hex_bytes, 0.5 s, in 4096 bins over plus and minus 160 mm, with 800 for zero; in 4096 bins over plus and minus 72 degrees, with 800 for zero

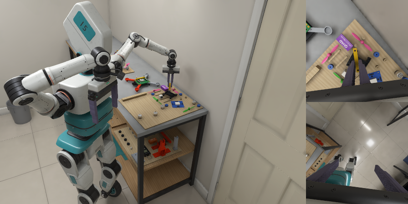R -187 617 864, 0 100 0, -46 0 -89, 128. L 164 925 1683, 1 100 0, 100 -1 -8, 12. Base. Camera 1020, 2 54 84, 100 -3 0

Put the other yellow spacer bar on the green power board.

800800800800800800000A323997AA7F8800A47FFF800800800
